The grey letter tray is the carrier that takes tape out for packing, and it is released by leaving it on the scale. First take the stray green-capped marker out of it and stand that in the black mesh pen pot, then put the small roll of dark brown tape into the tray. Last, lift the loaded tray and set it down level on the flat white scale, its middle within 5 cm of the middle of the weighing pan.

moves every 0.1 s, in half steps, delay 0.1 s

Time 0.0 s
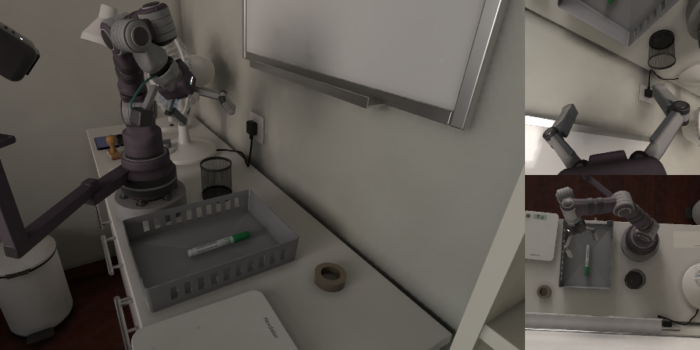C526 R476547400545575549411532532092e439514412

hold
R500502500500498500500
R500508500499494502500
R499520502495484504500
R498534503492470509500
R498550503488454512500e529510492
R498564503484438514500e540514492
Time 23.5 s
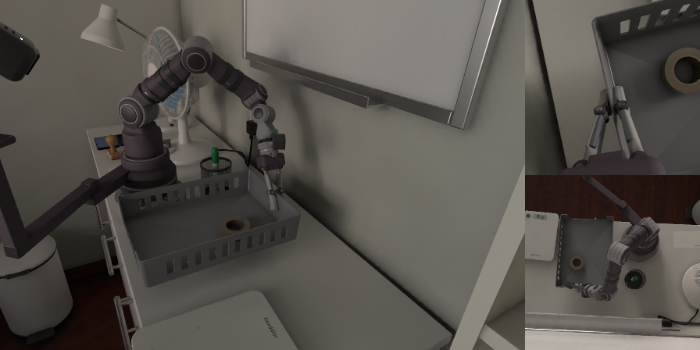C526 R509595407518586452414490450003e468524427

R496500491500458504500
R491498488500454504500
R488498486497452505500
R484498483498450503500
R481498481498450503500
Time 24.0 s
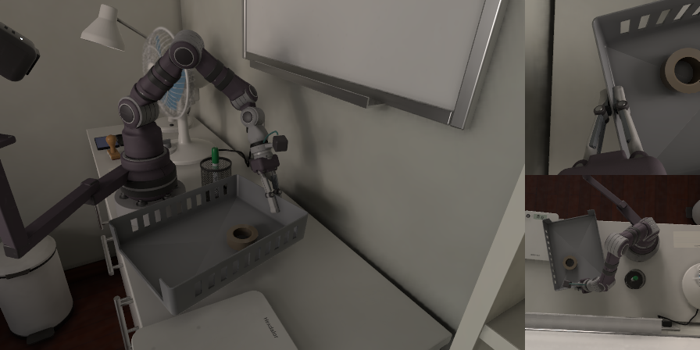C526 R508595405531586460432490427003e462520422

R476498478498450503500
R473498474495450504500
R471498471495452504500
R469498467495452504500
R466496463496450502500
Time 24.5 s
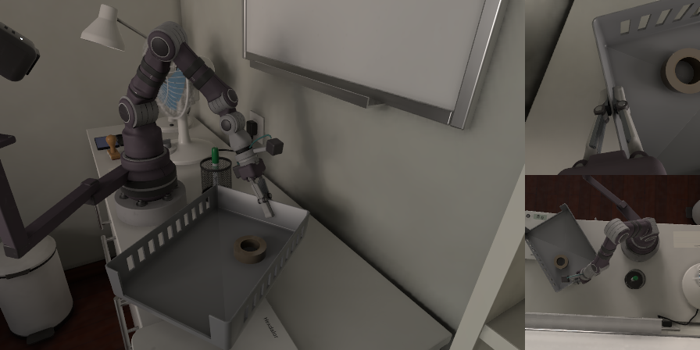C526 R504595400542586473461490408003e454516417

R463496457496450502500
R461496453495450501500
R461498448495450501500
R461498446495450501500
R459500440495450501500
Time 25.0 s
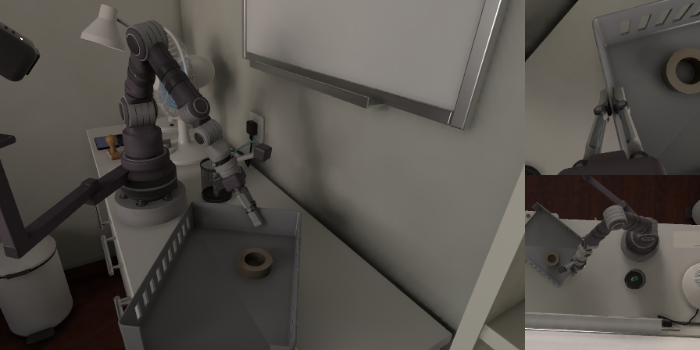C526 R497595391549587489495491401003e447517411

R461504434495450501500
R460512431494450499500
R462526432494454499500
R466538437494460499500
R475542452495472501500
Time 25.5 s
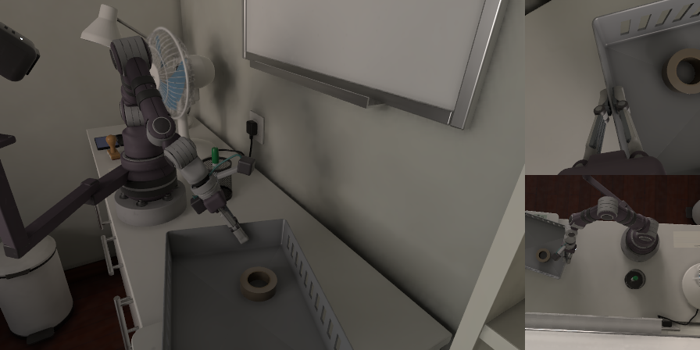C526 R491597380550586505526491404003e444523403

R485540470495484501500
R492528483
hold
hold
R501500498497498498500
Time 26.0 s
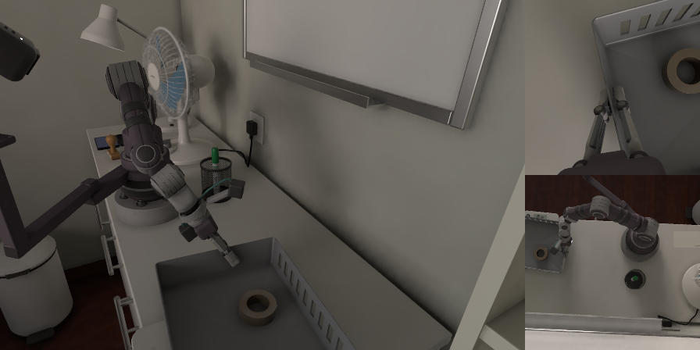C526 R487604374549587510538490408003e444530397

hold
hold
R500500500501498498530
hold
hold
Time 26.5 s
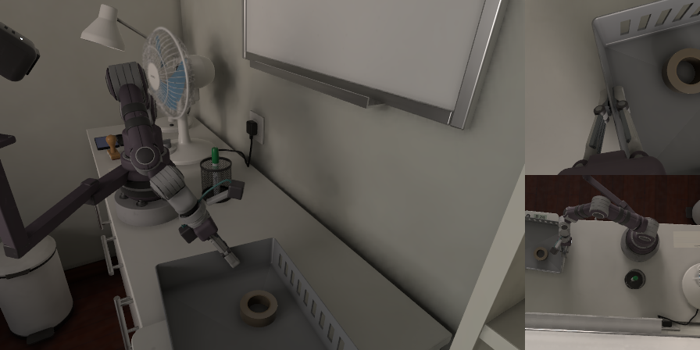C526 R487604374549586511539490408005e444531396

hold
hold
hold
hold
hold
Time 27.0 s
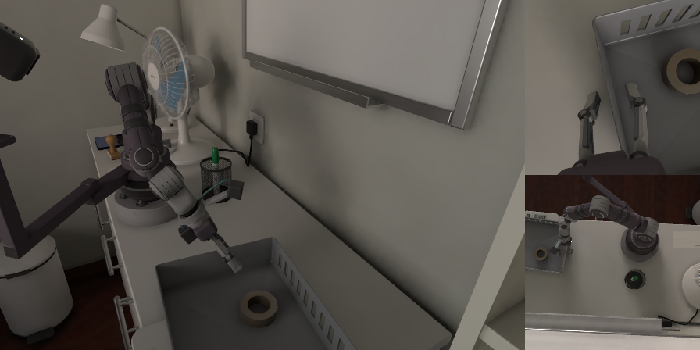C526 R487604374550586511539490408036e444531396

R500496500
R496478500
R488454500
R478430510e492452533
R470414522e488438547
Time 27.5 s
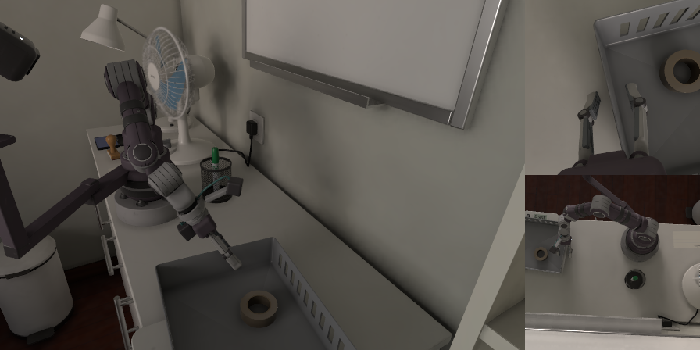C526 R487601374550586511539490408036e443529397

R464408539e489430561
R463410553e483430570
R466420556
R469434551
R478458536
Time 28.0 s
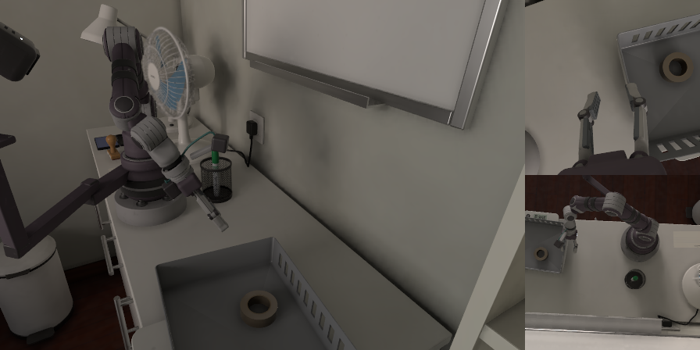C526 R480584380549586511539489408036e440516408

R488478520
hold
hold
hold
hold
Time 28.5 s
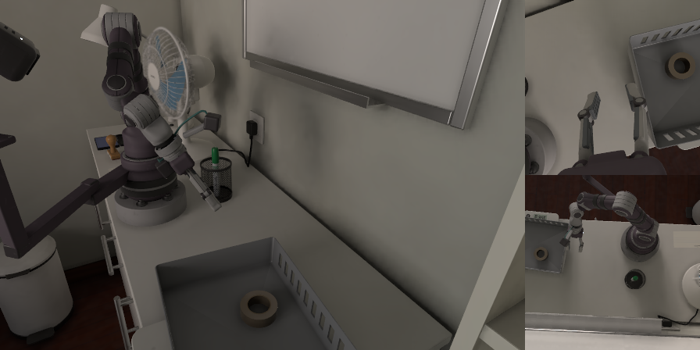C526 R477579385550586511539490408036e438513414

hold
hold
hold
hold
hold
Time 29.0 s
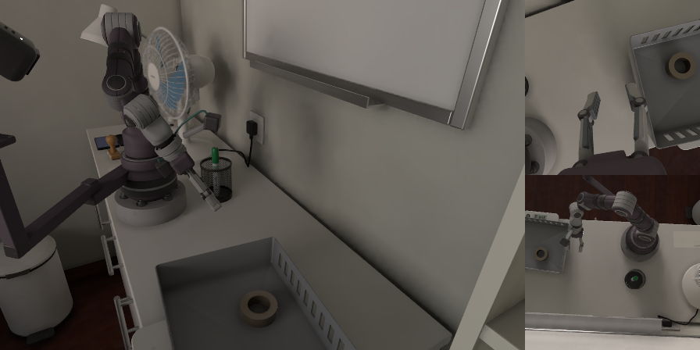C526 R477579385550586511539490408036e438513414

hold
hold
hold
hold
hold
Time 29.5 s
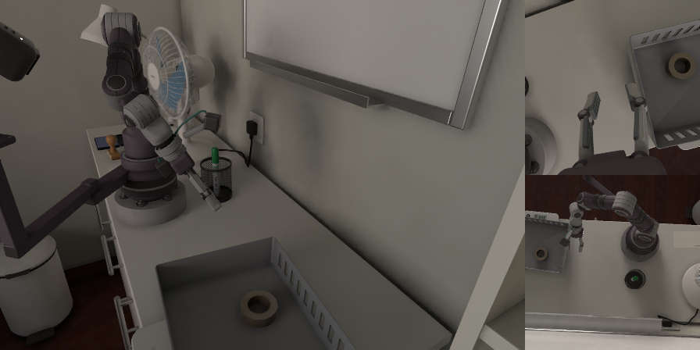C526 R477579385550586511539490408036e438513414

done
